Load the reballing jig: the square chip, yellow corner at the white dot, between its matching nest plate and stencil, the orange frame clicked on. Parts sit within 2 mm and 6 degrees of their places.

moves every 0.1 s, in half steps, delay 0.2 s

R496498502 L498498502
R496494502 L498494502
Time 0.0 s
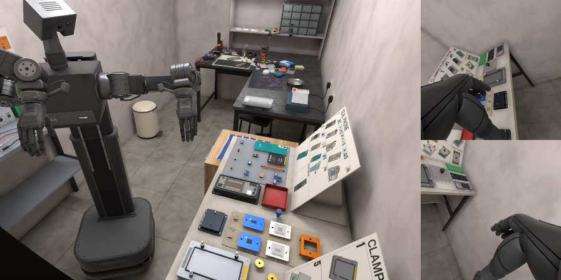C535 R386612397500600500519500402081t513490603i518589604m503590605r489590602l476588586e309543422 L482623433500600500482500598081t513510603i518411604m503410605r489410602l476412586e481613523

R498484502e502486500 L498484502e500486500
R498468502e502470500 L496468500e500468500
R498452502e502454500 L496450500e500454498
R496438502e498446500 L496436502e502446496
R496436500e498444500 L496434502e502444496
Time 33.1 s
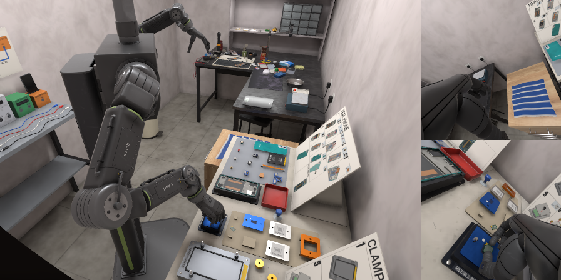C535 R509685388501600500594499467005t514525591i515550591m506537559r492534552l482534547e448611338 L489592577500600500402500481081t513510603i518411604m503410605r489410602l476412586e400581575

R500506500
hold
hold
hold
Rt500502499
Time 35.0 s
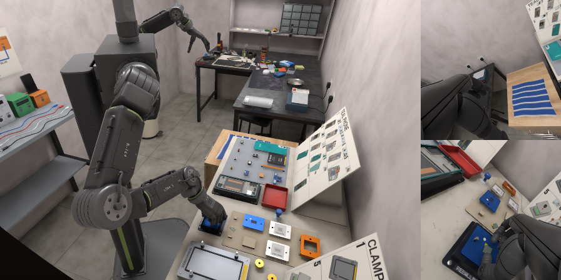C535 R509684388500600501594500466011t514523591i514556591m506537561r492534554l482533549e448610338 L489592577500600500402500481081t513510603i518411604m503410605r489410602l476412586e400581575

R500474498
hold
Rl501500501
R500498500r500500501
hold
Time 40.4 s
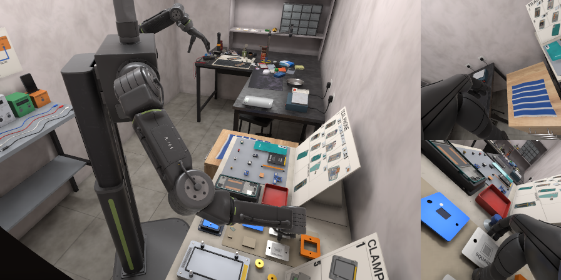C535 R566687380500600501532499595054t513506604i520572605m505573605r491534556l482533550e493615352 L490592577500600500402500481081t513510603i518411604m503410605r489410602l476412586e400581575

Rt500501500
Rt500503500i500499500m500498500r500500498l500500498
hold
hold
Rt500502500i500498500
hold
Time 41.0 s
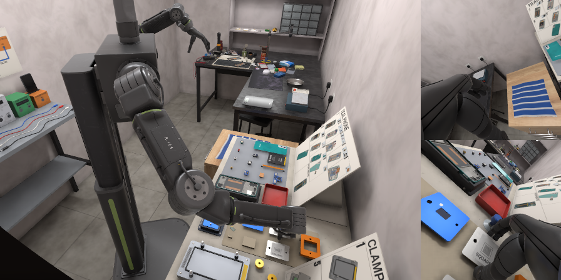C535 R566687380500600501532499595053t513507604i520572605m505573605r491534554l482533548e493615352 L490592577500600500402500481081t513510603i518411604m503410605r489410602l476412586e400581575

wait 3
R498488498
R498474498
R498460498m500498500
R498456500
R498466500
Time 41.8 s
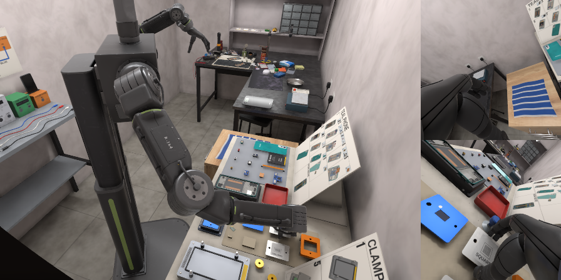C535 R566684380500600501532499595052t512507604i520572605m505572605r491534554l482533548e493614351 L490592577500600500402500481081t513510603i518411604m503410605r489410602l476412586e400581575

hold
hold
hold
hold
R488488501498510500500
R476478503496520500500
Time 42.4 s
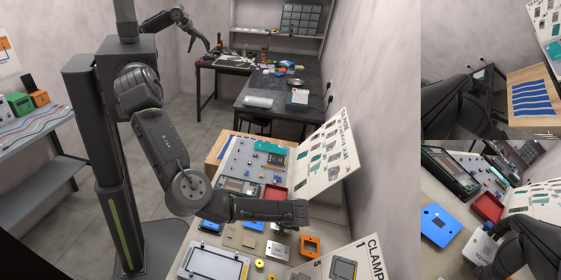C535 R566680380500600501532499595052t512507604i520572605m505572605r491534554l482533548e492612349 L490592577500600500402500481081t513510603i518411604m503410605r489410602l476412586e400581575

R462476504492532503500
R453482507492540503500
R449490508492544505500
R447494510494544505500
R447496510494544505500
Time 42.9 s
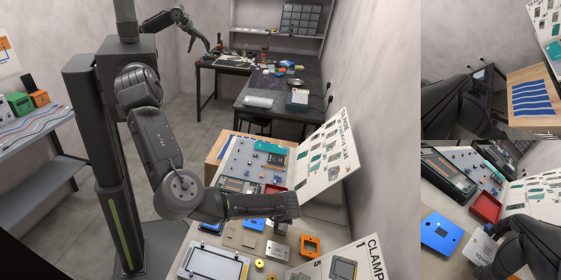C535 R560677381498600497549504587052t512507604i520572605m505572605r491534554l482533548e484605340 L490592577500600500402500481081t513510603i518411604m503410605r489410602l476412586e400581575

R447496508496546504500
R445496508496546504500
R445496508498546504500
R445496510498546504500
R447498508500546504500
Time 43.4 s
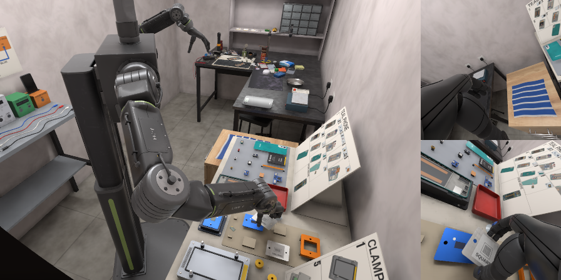C535 R549676383493600494574509566052t512507604i520572605m505572605r491534554l482533548e479595334 L490592577500600500402500481081t513510603i518411604m503410605r489410602l476412586e400581575

R447498508500546502500
R447500508502546500500
R445500508502546498500
R444500506502546498500
R446500506502546496500
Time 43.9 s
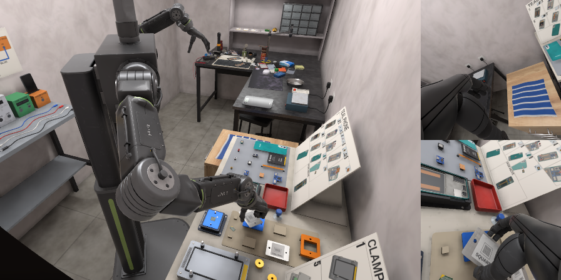C535 R538676384490599496592511539052t512507604i520572605m505572605r491534554l482533548e474591332 L490592577500600500402500481081t513510603i518411604m503410605r489410602l476412586e400581575

R446500506502546496500e488500499
R447500508501546494500e486506500
R446502506501546492500e484514502
R444502506499546492500
R442504506499546490500t501503500
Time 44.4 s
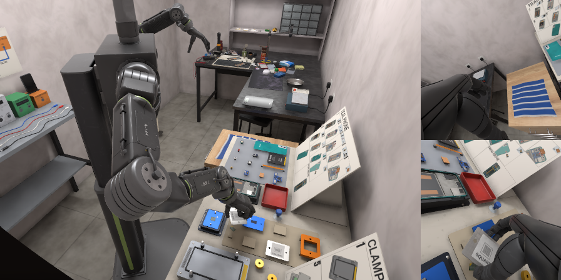C535 R526676386493600500600507503052t512507604i520572605m505572605r491534553l482533548e471590331 L490592577500600500402500481081t513510603i518411604m503410605r489410602l476412586e400581575

R439508509499546490500
R435514509499544490500
R437520509497534492500
R442524506498522496500
R462518504
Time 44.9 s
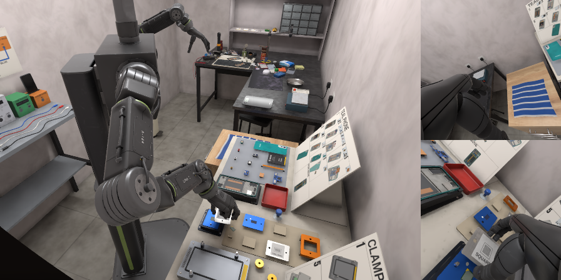C535 R515678388500600501597500474052t513507604i520572605m505572605r491534553l482533548e463600333 L490592577500600500402500481081t513510603i518411604m503410605r489410602l476412586e400581575

R480510502500504500500
hold
hold
hold
hold
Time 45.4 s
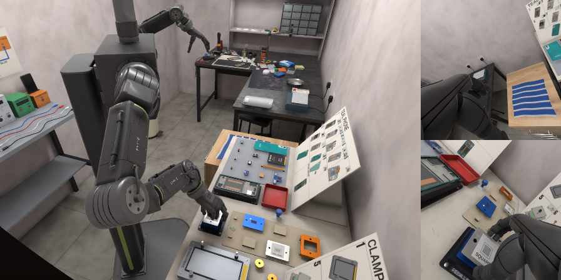C535 R509680389501600500594499467052t513507604i520572605m505572605r491534553l482533548e459603334 L490592577500600500402500481081t513510603i518411604m503410605r489410602l476412586e400581575

R500506498
R500512498498498498500
R500516498
R500516498
R500510500500500500500
R500506500
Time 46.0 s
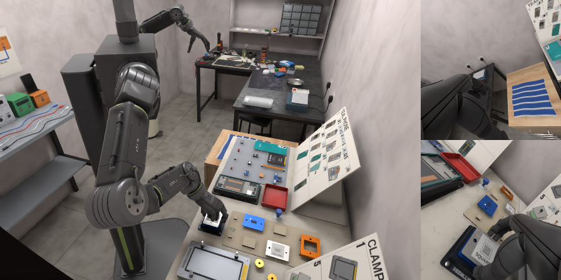C535 R509683389502600499595498468052t513507604i520572605m505572605r491534553l482533548e458605334 L490592577500600500402500481081t513510603i518411604m503410605r489410602l476412586e400581575

Rt499502500
hold
hold
hold
hold
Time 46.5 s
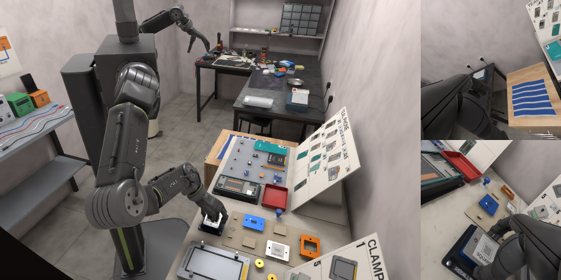C535 R509683389502600499595498468052t513507604i520571605m505572605r491534553l482533548e458606335 L489592577500600500402500481081t513510603i518411604m503410605r489410602l476412586e400581575

hold
R500502498
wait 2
Rt500502500
Rt500501500i500499500
Rt500499500i500501500m500501500
Rt500498500i500502500m500502500
Rt500498500i500503500m500503500
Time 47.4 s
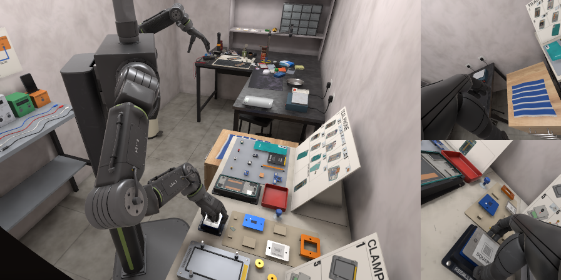C535 R509683389502600499595498468052t513507604i520571605m505571605r491534553l482533548e458606335 L489592577500600500402500481081t513510603i518411604m503410605r489410602l476412586e400581575

Rt500497500i500503500m500504500
Rt500493500i500506500m500506500
Rt500491500i500506500m500506500r500500501l500500501
Rt500492500m500504500
Rt500497500r500500502
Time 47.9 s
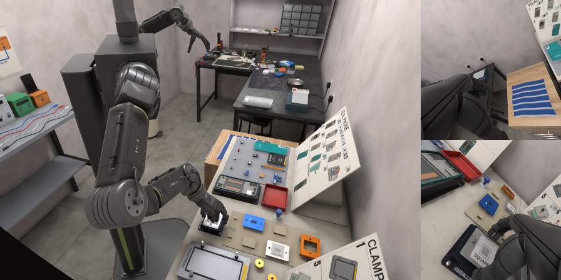C535 R509684389502600499595498468065t513500604i520578605m505578605r491534554l482533548e458606335 L490592577500600500402500481081t513510603i518411604m503410605r489410602l476412586e400581575

Rt500501500l501500501
hold
R500498500
hold
R500496498
R500490498
R500484498
R498478500
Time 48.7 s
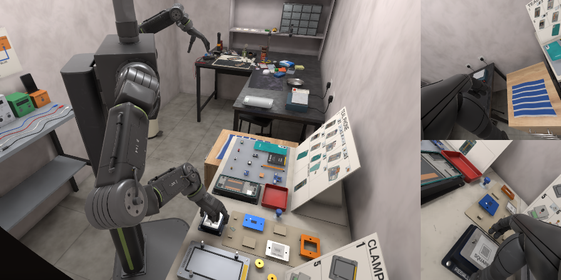C535 R509683389502600499595498468069t513499604i520580605m505580605r491534556l482533550e458605335 L490592577500600500402500481081t513510603i518411604m503410605r489410602l476412586e400581575

R498476500
R498480500
hold
hold
R500500498
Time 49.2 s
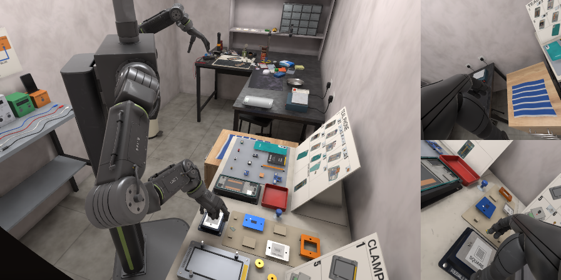C535 R509679389502600499595498468069t513499604i520580605m505580605r491534556l482533550e459602333 L490592577500600500402500481081t513510603i518411604m503410605r489410602l476412586e400581575

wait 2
R521498492
R547498485
R583496473
R611496463
R628494457e545500505
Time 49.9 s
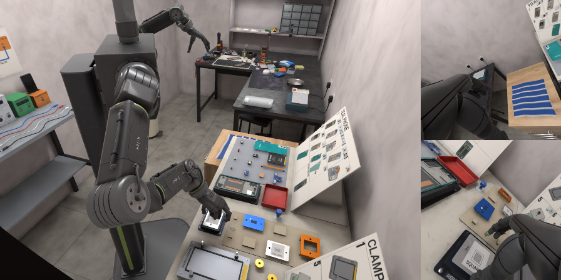C535 R515679387502600499595498468069t513499604i520580605m505580605r491534556l482533550e462602333 L489592577500600500402500481081t513510603i518411604m503410605r489410602l476412586e400581575

R636492457
R638492454
R638492454
R638492454
R638492456
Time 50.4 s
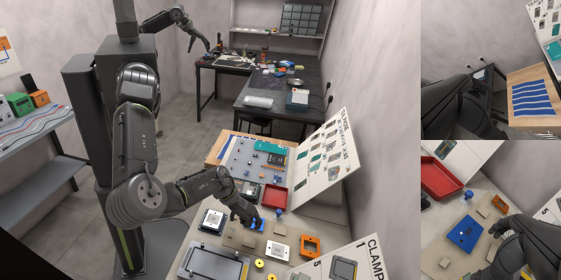C535 R540678379501600499595499468069t513499604i520580605m505580605r491534556l482533550e471605336 L490592577500600500402500481081t513510603i518411604m503410605r489410602l476412586e400581575

R638492456
R636494457
R628498457
R617504463
R593512469500500498500
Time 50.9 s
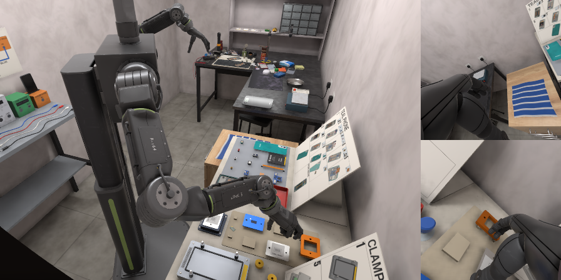C535 R569677369501600499595499468069t513499604i520580605m505580605r491534556l482533550e483613345 L490592577500600500402500481081t513510603i518411604m503410605r489410602l476412586e400581575

R566516479
R537514488
R515508494
hold
hold
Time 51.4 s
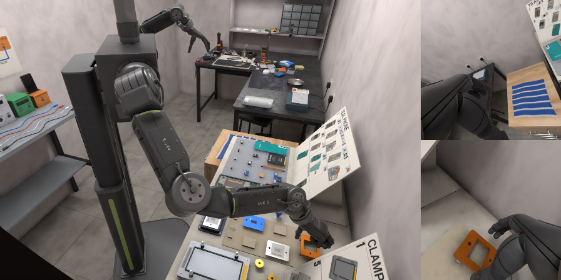C535 R586679364501600500595499468069t513499604i520580605m505580605r491534556l482533550e492617353 L490592577500600500402500481081t513510603i518411604m503410605r489410602l476412586e400581575

hold
hold
R498514498
R498526498
R496532498
R498530500
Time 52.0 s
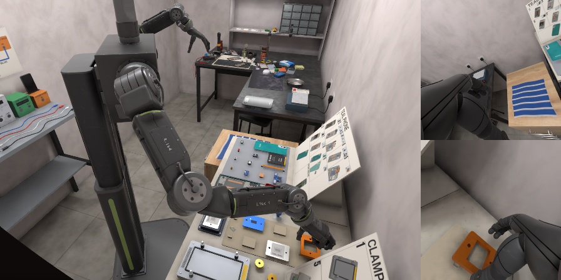C535 R586681364501600499595498468069t513499604i520580605m505580605r491534556l482533550e492618354 L490592577500600500402500481081t513510603i518411604m503410605r489410602l476412586e400581575

R498520500
hold
hold
hold
hold
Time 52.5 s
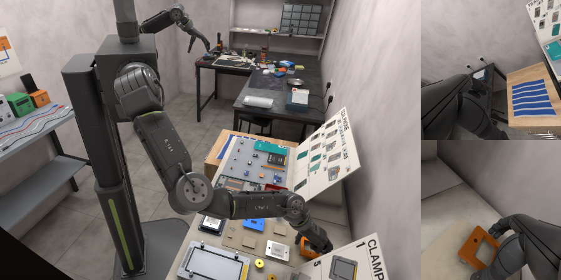C535 R586686364502600499595498468069t513499604i520580605m505580605r491534556l482533550e493619355 L490592577500600500402500481081t513510603i518411604m503410605r489410602l476412586e400581575

hold
hold
R496498500
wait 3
Rt500504500i500497500m500497500
Rt500509500i500492500m500492500
Rt500503500i500499500m500499500
Rt500507500i500497500m500497500r500500499l500500499
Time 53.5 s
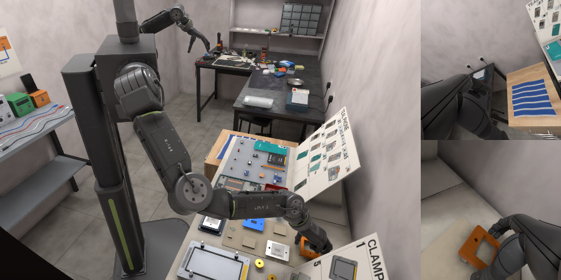C535 R586686364502600499595498468062t513502604i520577605m505577605r491534556l482533550e493619355 L490592577500600500402500481081t513510603i518411604m503410605r489410602l476412586e400581575

Rt500514499i499493500m500493499r500500497l500500498
Rt501520499i499489500m500489499
Rl501500498
Rt501519498i500489500m500489499r500500498l501501498
Rr500500498
Rr500500498l500500498
Rr500500498l500500498
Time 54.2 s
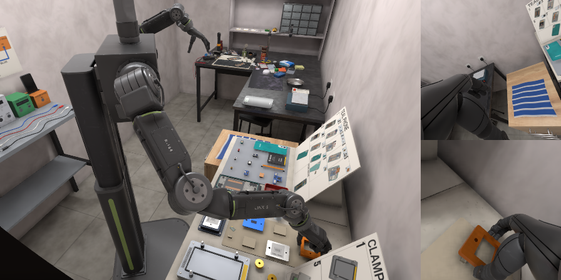C535 R586685364501600499595498468053t513507605i520573606m506573605r492534551l482534546e493619355 L490592577500600500402500481081t513510603i518411604m503410605r489410602l476412586e400581575

hold
Rr500501498l500501498
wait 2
R498490498r500501498l500501499
R498480498e503486490
R500468498
R500464498
R498472500
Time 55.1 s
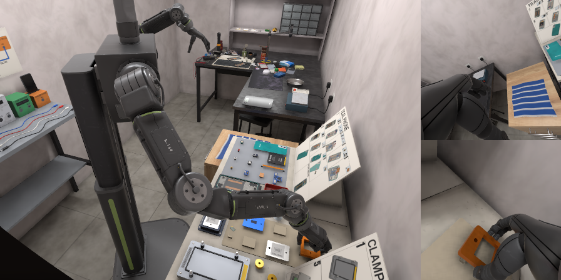C535 R586684364502600499595498468053t513507605i520573606m506573605r492535547l482535543e492618354 L490592577500600500402500481081t513510603i518411604m503410605r489410602l476412586e400581575

hold
hold
hold
hold
R479498506
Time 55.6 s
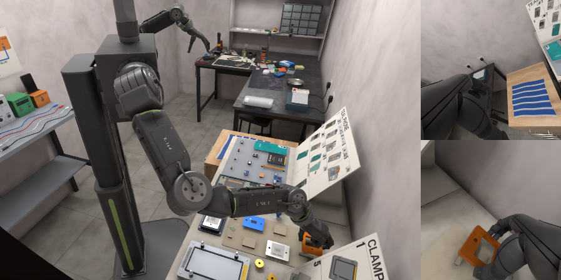C535 R586680364502600499595498468053t513507605i520573606m506573605r492535547l482535543e492616352 L490592577500600500402500481081t513510603i518411604m503410605r489410602l476412586e400581575

R455496513
R424494523
R401494529
R385494535
R379494538
R377496538
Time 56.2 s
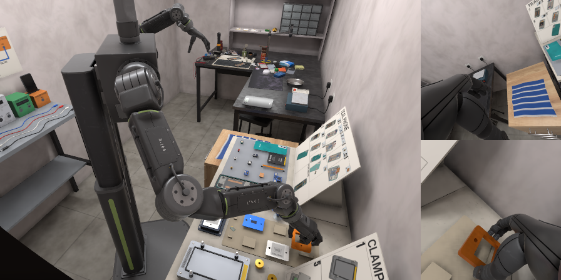C535 R571679369502600499595498468053t513507605i520573606m506573605r492535547l482535543e482614345 L490592577500600500402500481081t513510603i518411604m503410605r489410602l476412586e400581575

R377494538t502519497r500501500
R378496540e456456463
R378494540
R378496540
R377494538
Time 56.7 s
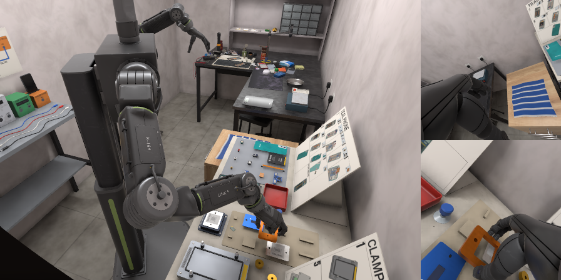C535 R549678376502600499595497468053t513507604i520573606m506573605r492536547l482535543e471606336 L490592577500600500402500481081t513510603i518411604m503410605r489410602l476412586e400581575

R377496538
R377496538
R385500535
R397504532
R416510525
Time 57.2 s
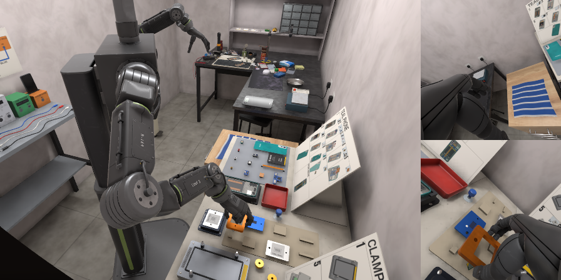C535 R523677384502600499595498468053t514507604i520573606m506573605r492536547l482535543e464600333 L490592577500600500402500481081t513510603i518411604m503410605r489410602l476412586e400581575

R436514519
R461512510
hold
hold
R498500500
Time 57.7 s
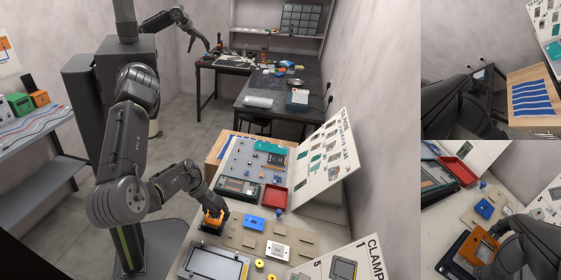C535 R509679388502600499595498468053t514507604i520573606m506573605r492536547l482535543e459602333 L489592577500600500402500481081t513510603i518411604m503410605r489410602l476412586e400581575

hold
hold
R500504500500498500500
R500510500500496500500
R500514500
R500514500
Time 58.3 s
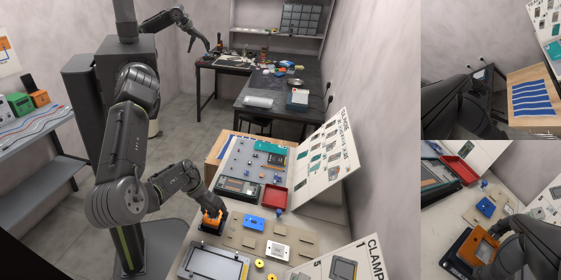C535 R509680389501600499595498469053t514507604i520573606m506573605r492536547l482535543e459603334 L490592577500600500402500481081t513510603i518411604m503410605r489410602l476412586e400581575

R498512500
R498510500
R500508498
R500508498t500520498i499491499m499491498
hold
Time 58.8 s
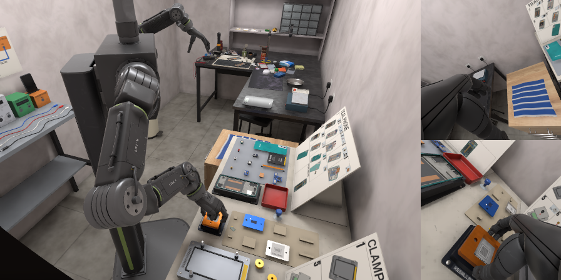C535 R508682389502600499595498470053t514507604i520573606m506573605r492536547l482535543e458605334 L489592577500600500402500481081t513510603i518411604m503410605r489410602l476412586e400581575

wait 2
R500500498
R500496498
R500494498
R500492498
hold
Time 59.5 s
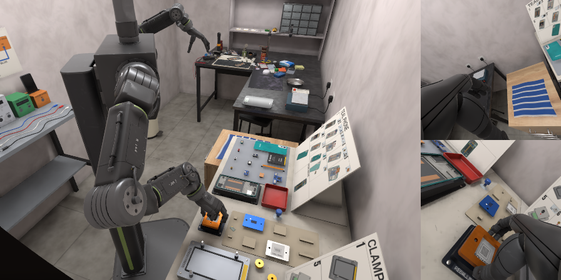C535 R509682389501600499595499470053t513507604i520572605m505572605r492536547l482535543e458604334 L490592577500600500402500481081t513510603i518411604m503410605r489410602l476412586e400581575

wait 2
Rt500510500i500496500m500496500
Rt499500500i499500500m500499500
Rt500499500i500501500m500501500
Rt500499500i500502500m500502500
Rt500499500i500503500m500503500
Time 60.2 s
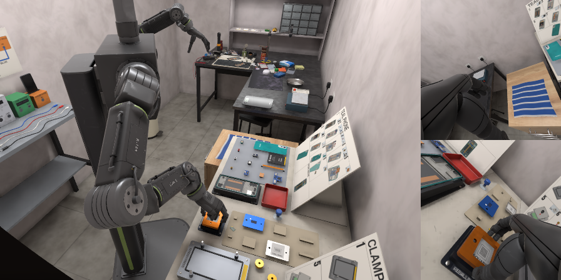C535 R509682389501600499595498470056t513505605i520573605m505573605r492536547l482535543e458604334 L490592577500600500402500481081t513510603i518411604m503410605r489410602l476412586e400581575

Rt500498500i500503500m500503500
Rt500492500i500508500m500508500r500500501l500499502
Rt500493500i500506500m500506500r500498505l501498503
Rr500499504l501498505
Rl500499502
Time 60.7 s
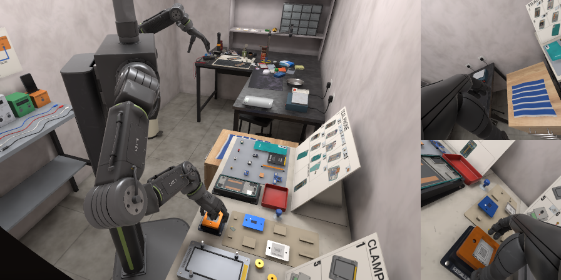C535 R509682389501600499595498470070t513498605i520581605m505581605r492535549l482534544e458604334 L490592577500600500402500481081t513510603i518411604m503410605r489410602l476412586e400581575

Rr500500502l500500501
Rl500500501
R498490500r500500502l501499502e510490497
R500476500r500500502
R504456498
R511440491l500500501
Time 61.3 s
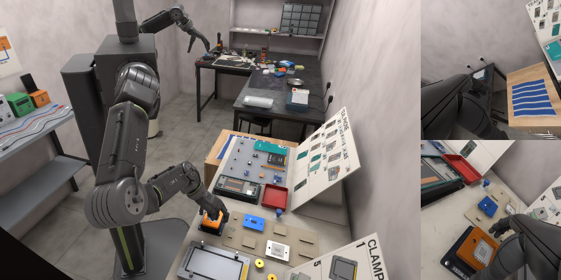C535 R509679389501600500595498469073t513496604i520582605m505581605r492534554l482532549e459602333 L490592577500600500402500481081t513510603i518411604m503410605r489410602l476412586e400581575

R526430483r500500501
R547426471
R562426461500500502500r500499501l500501501
R573428456
R570436458500500502500
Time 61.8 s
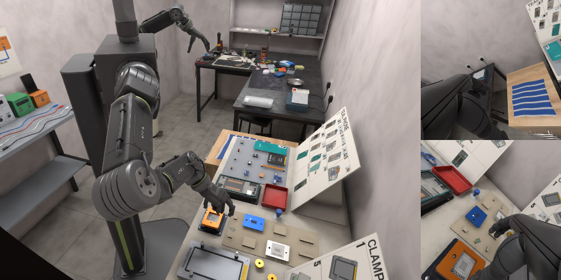C535 R516665384501600500595499470073t513497604i520582605m505581605r492534555l482533550e471585330 L489592577500600500402500481081t513510603i518411604m503410605r489410602l476412586e400581575

R557448465
R536464476500500502500
R517480486
hold
hold
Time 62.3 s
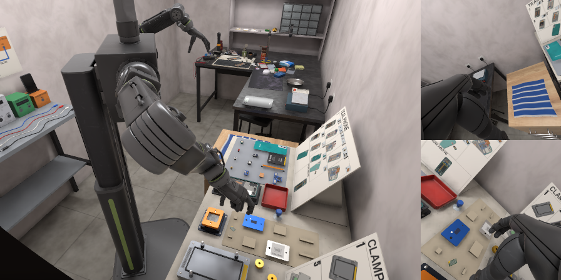C535 R526657378500600500595500470073t513497604i520582605m505581605r492533556l482533550e484561334 L490592577500600500402500481081t513510603i518411604m503410605r489410602l476412586e400581575

R500500498
hold
hold
hold
hold
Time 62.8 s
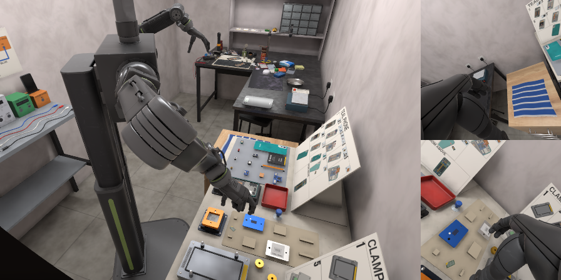C535 R526657378500600500595500470073t513497604i520582605m505581605r492533556l482533550e484561334 L490592577500600500402500481081t513510603i518411604m503410605r489410602l476412586e400581575

hold
hold
hold
hold
hold
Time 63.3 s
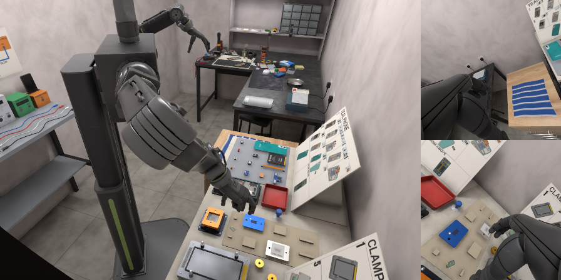C535 R526657378500600500595500470073t513497604i520582605m505581605r492533556l482533550e484561334 L490592577500600500402500481081t513510603i518411604m503410605r489410602l476412586e400581575

done
